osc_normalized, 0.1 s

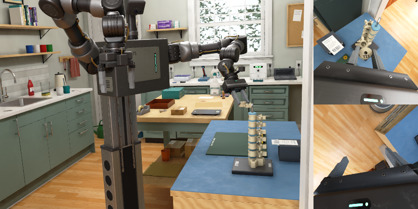R 480 -411 431, 0 0 -100, 0 100 0, 110. L 549 240 283, 64 -29 -71, -40 -92 1, 35. Base. Camera 1450 -1096 577, -74 65 -18, 67 74 -5

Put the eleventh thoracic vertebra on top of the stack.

[0.000, 0.000, 0.000, 0.000, 0.000, 0.000, -1.00, 0.073, -0.051, 0.078, -0.003, 0.002, 0.188, 0.53, 0.000, 0.000, 0.000]
